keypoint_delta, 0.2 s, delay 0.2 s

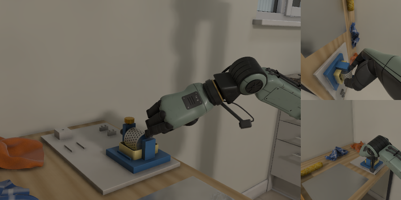R 31 278 726, -48 65 59, -77 0 -64, 20, tips 20 29 148, 20 83 150, 8 53 89, -13 48 80. Camera 378, 1 26 97, 100 -5 0

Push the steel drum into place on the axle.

R501497500504500502497500496t500497500i500502500m500500500r500500500
